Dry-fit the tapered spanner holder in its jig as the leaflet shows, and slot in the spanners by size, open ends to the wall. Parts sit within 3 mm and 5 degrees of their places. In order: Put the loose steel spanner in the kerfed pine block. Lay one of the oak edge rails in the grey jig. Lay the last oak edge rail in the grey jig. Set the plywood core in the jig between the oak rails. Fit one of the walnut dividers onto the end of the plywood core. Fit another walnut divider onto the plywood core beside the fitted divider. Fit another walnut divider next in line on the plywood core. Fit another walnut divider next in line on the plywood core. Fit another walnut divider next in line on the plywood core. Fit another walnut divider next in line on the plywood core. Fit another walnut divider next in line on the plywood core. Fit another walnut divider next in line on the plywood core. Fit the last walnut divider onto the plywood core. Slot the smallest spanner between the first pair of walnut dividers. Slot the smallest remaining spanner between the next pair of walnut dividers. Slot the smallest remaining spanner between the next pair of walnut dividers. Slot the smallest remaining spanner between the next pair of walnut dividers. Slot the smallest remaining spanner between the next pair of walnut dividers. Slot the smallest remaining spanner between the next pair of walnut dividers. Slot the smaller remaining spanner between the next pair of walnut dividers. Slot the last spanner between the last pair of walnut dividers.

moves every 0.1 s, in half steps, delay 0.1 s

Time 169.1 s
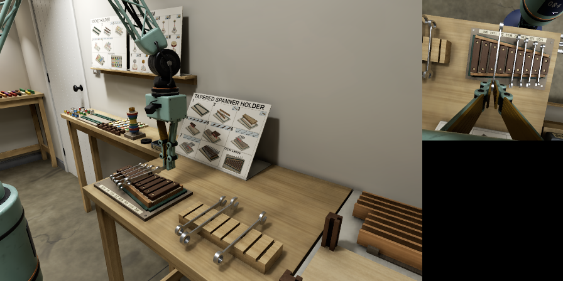C520 R456598461499600495424503565006e396416438

R489520511
R497512503
hold
hold
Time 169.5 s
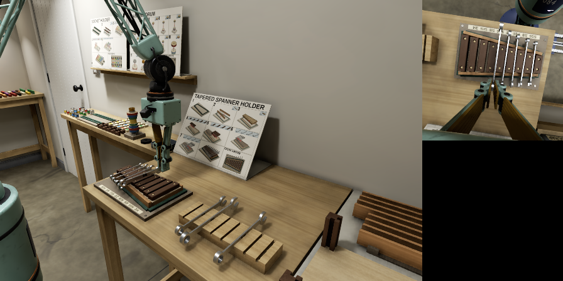C520 R452602465498600496424501565006e397417441

hold
R500502500498500501500
R500504500
R500508500
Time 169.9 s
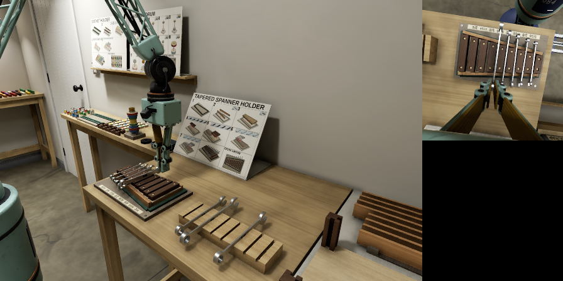C520 R452602465497600496424501565006e398418441

R500510500
R500512500501500498500
R501510498503500497500
R501508498505500495500
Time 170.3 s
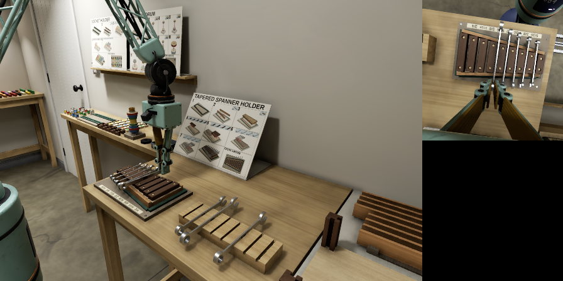C520 R452605465498600496424501565006e399419442

R501506498505500495500
R500502500
hold
hold
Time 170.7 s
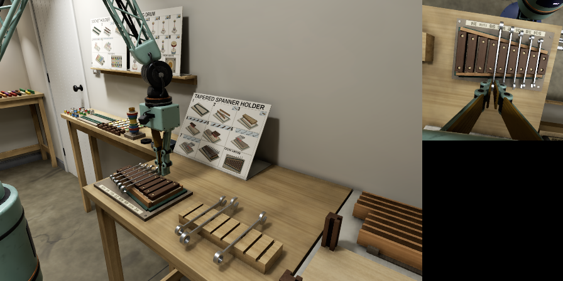C520 R452606465500600499424501565006e399418441

R500500500500500500510
R500500500500500500504
hold
hold
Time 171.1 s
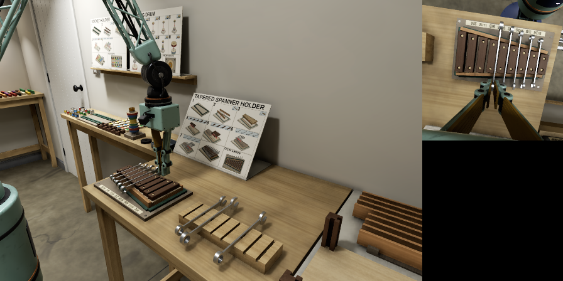C520 R452606465500600499424501565006e399418441

hold
hold
hold
hold
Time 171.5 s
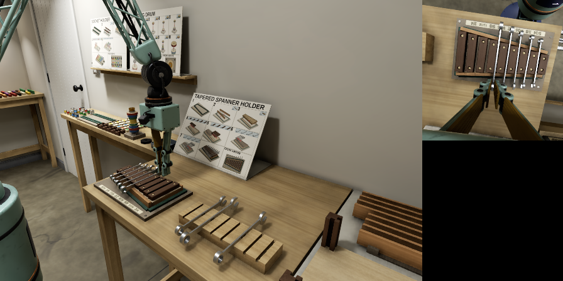C520 R452606465500600499424501565010e399418441

hold
hold
R500474500
R500442500
R498408499
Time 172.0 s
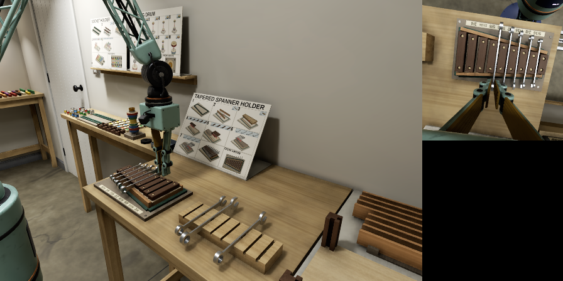C520 R452604465500600499424501565010e398418440

R505400495500500500506
R533422472
R567458446
R588488429
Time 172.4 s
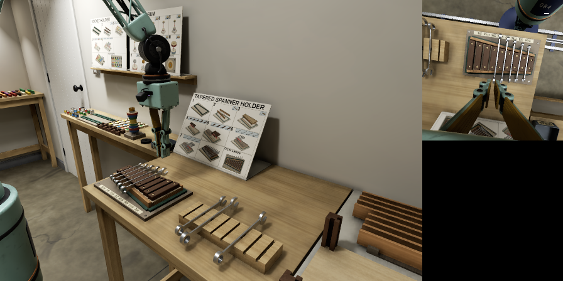C520 R454585463502600499424502565011e385410433

R590496423499502502500
R590500421
R592502424
R590502423
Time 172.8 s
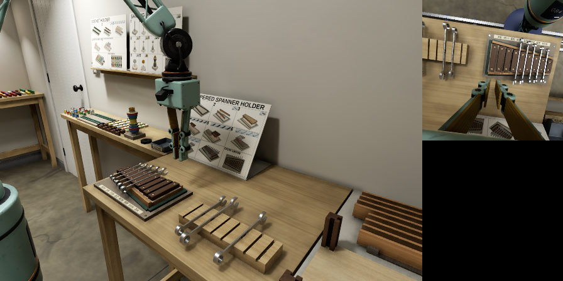C520 R472584448499600500425499566016e395413425

R592502424
R592508422
R590514423
R579538433499500496500
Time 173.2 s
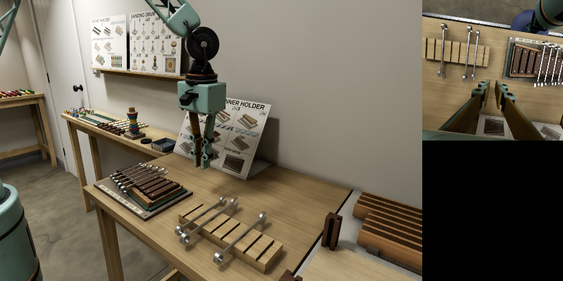C520 R491584432499600501425499566016e407419419

R563560445
R538564467
R516550486
R503524497
